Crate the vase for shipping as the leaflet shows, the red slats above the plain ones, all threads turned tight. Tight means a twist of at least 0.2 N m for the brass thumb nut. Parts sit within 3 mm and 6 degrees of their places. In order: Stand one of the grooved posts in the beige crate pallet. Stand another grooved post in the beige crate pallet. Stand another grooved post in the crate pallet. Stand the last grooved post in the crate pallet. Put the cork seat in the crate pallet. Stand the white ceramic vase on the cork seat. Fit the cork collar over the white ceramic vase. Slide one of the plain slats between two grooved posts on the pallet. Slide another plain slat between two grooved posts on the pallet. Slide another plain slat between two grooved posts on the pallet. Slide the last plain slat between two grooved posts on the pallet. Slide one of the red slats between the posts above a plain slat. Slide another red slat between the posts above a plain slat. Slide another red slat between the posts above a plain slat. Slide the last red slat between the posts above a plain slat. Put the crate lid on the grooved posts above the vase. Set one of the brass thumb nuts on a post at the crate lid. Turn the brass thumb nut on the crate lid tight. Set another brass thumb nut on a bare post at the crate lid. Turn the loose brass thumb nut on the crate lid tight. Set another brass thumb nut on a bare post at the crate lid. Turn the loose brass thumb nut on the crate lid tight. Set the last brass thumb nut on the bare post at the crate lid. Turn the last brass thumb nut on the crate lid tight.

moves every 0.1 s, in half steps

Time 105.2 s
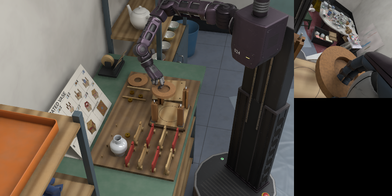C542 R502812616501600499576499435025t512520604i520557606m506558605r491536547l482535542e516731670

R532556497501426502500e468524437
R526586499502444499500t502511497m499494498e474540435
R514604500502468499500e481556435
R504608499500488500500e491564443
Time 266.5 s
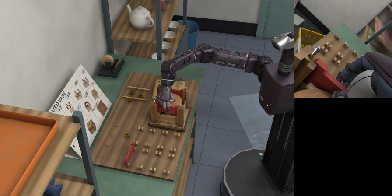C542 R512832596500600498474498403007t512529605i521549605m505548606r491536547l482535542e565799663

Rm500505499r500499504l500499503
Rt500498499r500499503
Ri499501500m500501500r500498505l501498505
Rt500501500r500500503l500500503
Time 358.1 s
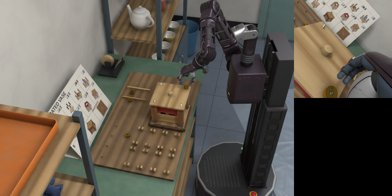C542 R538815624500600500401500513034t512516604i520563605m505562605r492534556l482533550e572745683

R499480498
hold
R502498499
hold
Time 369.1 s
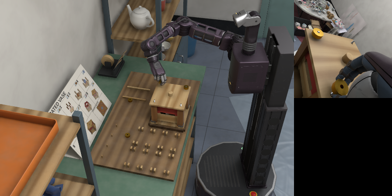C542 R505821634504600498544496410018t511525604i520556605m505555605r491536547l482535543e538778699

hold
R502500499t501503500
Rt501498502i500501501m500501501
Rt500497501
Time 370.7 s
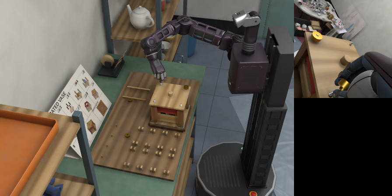C542 R506817635504600498544496410005t513531603i519549605m505549604r491534551l482534546e539776700

R510496549t500498500m500500501r500500502l501499502
R514494561502500503500t500498501i500502501m500502501
R513496564i500502500r500500502
R515500563502500503500l500500501e529496548
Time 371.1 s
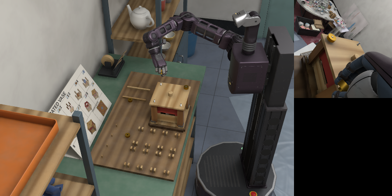C542 R508817648502600499544498410009t513529604i520551605m505551605r491534553l482533548e544776709

R514510561t500499500
R513524557502500503500
R509542548e520508532
R506558533r500500501e512510521
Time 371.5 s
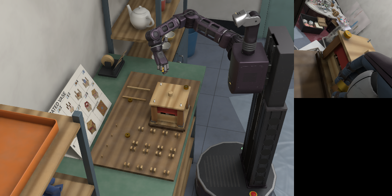C542 R510823660500600499544500410011t513528604i520551605m505551605r491534554l482533548e549777718

R504568519l500500501e504520512
R502574510
R500576507
R499576506
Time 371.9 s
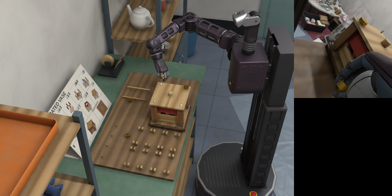C542 R510839662500600500544500410011t513528604i520551605m505551605r491534555l482533549e549783720

R499576506
R501574504e497530500
R503570505
R501560504
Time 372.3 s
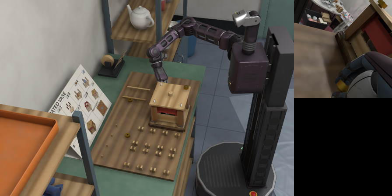C542 R510854664500600500544500410011t513528604i520551605m505551605r491534555l482533549e548791719

R501550504
R503536500
R502524499
R500520497
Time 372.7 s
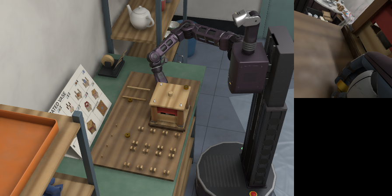C542 R509862664500600500544500410011t513528604i520551605m505551605r491534555l482533549e548796719

R502516499
R503508498t500499500i500501500m500501500
Rt500496500i500504500m500504500r500500501
Rt500495500l501500501
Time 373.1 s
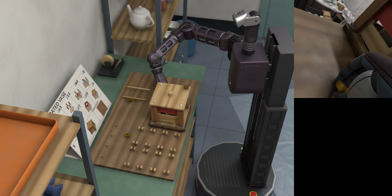C542 R509863664500600500544500410014t513527604i520553605m505553605r492534555l482533549e547797719

Rm501504500
Rt500495501m501503500
Rt500493501i500503500m501505500
Rt500492501m500505500
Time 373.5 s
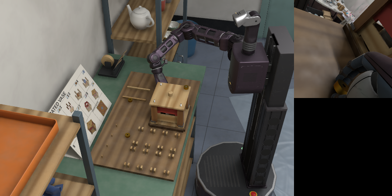C542 R510863664500600500544500410021t513524604i520557605m506558605r492534556l482533550e547797719

Rt500490500i500504500m500504500
Rt500490500m500501500
Rt500490500i500504500m500502500
Rt500493500
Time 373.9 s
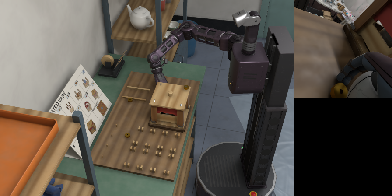C542 R509863664500600500544500410034t513514604i520560605m506561605r492534556l482533550e547797719

Rt500493500i500504500m499504500
Ri500504501m499504501
Rt500498501i500504501m500504501
Rt500502500i500502500m500501500
Rt501510500i500498500m500497500r500500499l500500499
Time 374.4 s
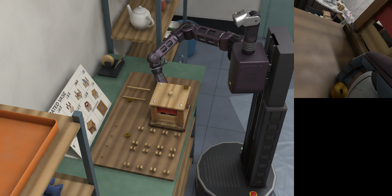C542 R509863664500600500544500410041t512509604i520562605m505564605r492534556l482533550e547797719

Rt501516498i500495499m500494498r500500497l500500498
Rt501518497i499493499m500493498
Rt500511498i500497499m500497499l501500498
R497498500t499493502i500506501m500506502r500500502l500500501
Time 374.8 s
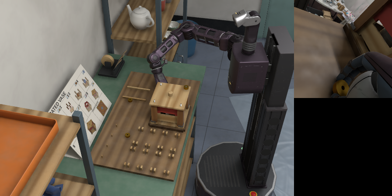C542 R509863664500600500544500410021t513524603i519557604m505558604r492534553l482533548e547797719

R493496505t499493502i501499501m500503502l500500502
hold
R498498501503500500500t500502500i500499500m500499500
Rt501510499i499499500m500496499l500500499
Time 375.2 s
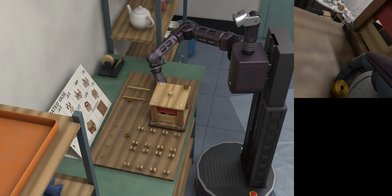C542 R508863665500600500544500410029t512518605i520558605m505561605r492534555l482533550e547797718

Rt501514497i499497499m500494498r500500497l500500498
Rt501516496i499493498m500492498l501500498
Rl501500498
Rm500493498r500500498l501500498
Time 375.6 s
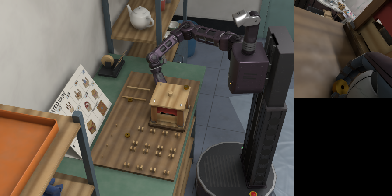C542 R508863665500600501544501410019t513526604i520557605m505558605r492534553l482533548e547797718

Ri499494499r500500498l500500498
Rm500493498r500500498l500500498
Rt501512496r500500498l500500498
hold
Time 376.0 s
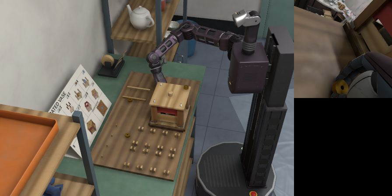C542 R508863665500600501544501410019t513526604i519557605m505558605r492534550l482533545e547797718

Ri500494498r500501498l500501498
hold
R503492498
R503478498
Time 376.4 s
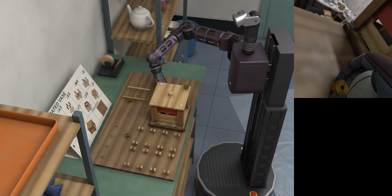C542 R508863665500600501544501410019t513526604i520556605m505558605r492535548l482534543e547796718

R500462497r500501499l500501499
R500450497
R502442499
R502436499
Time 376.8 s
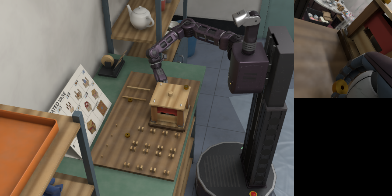C542 R508853665500600501544501410019t513526604i520556605m505558605r492536547l482535542e548792720

R502440499
R502456496
R503474498e504482502
hold
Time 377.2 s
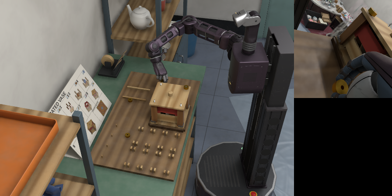C542 R508844665500600501544501410019t513526604i520556605m505558605r492536547l482535542e549788720

R502496499
R500498497
hold
R502496496
R501478494
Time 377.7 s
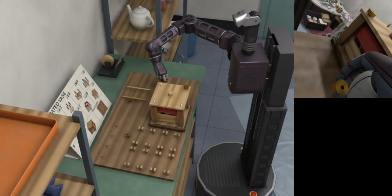C542 R508844665500600501544501410019t513526604i520556605m505558605r492536547l482535542e549787720

R501454487
R500432468
R496420446498500501500e485460472
R494416429e477458457
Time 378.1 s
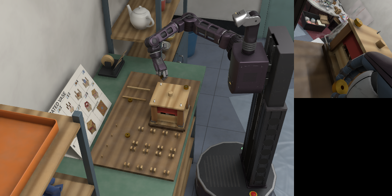C542 R508831659500600500544500410019t513526604i520556605m505558605r492536547l482535542e547782717

R493420417e476458448
R494428411498500501500e474464442
R493434414e477466440
R495448427e482472447
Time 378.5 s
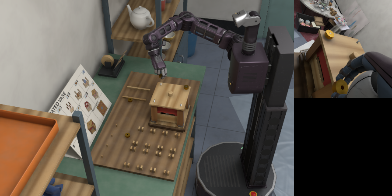C542 R506816642499600500544500410019t513526604i520556605m505558605r492536547l482535542e542774705

R498464445
R500492468
R501512487498500501500
R500514497
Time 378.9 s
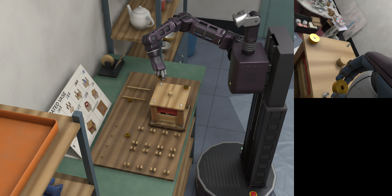C542 R505813634499600499544500410019t513526604i520556605m505558605r492536547l482535542e540772700

R502506499
hold
hold
hold
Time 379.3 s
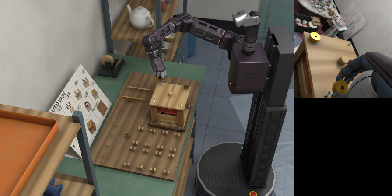C542 R505814634499600499544500410019t513526604i520556605m505558605r492536547l482535542e540773700

R502512499
R504522499i499495499m500492497
R504526499
R503520498
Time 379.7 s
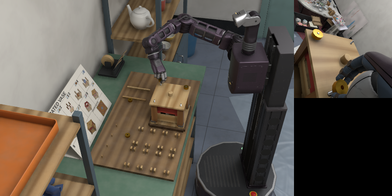C542 R505818635499600499544500410019t513526604i520556605m505558605r492536547l482535542e540775701

R503516498
R502514499
R502508499
hold
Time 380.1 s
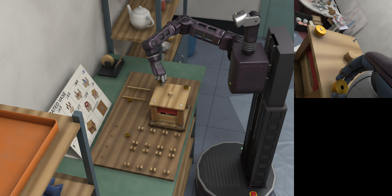C542 R505821635499600499544500410019t514526604i520556605m505558605r492536547l482535542e539776701

hold
R502506496
R502512496
R503510498e499500498
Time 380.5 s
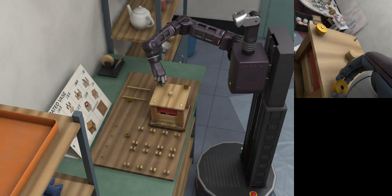C542 R505823634499600499544500410019t513526604i520556605m505557605r492536547l482535542e539777701

Re502492499
hold
hold
R502498496502544499500
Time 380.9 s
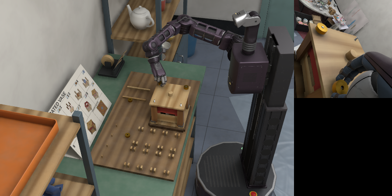C542 R505823634499600499541500409019t513525604i520556605m505557604r492536547l482535542e539776701

R503498493503590498500
R504498495502612499500e545432544
R502498496500612500500
R501498494498608501500e552376473
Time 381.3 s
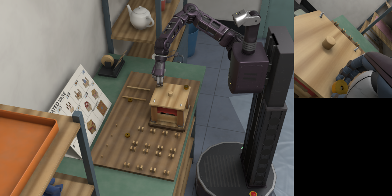C542 R506823634500600501466501406019t513525604i520556605m506557604r492536547l482535542e547763708

R503498493498600501500
R502496496498586501500i499497499m500494498e556364385
R500496497500566500500e540414408
R500498497500554500500e522458441
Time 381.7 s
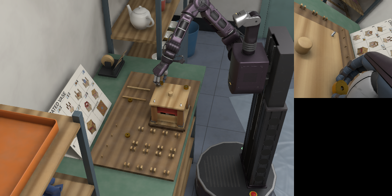C542 R506823634501600501422501438019t512525604i520556605m506557605r492536547l482535542e557739690

R499498498500550500500e509482464
R500498497501550502500t502511497m499493498e498496484
R500498497501570502500e484514494
R498498497500596503500e466530490
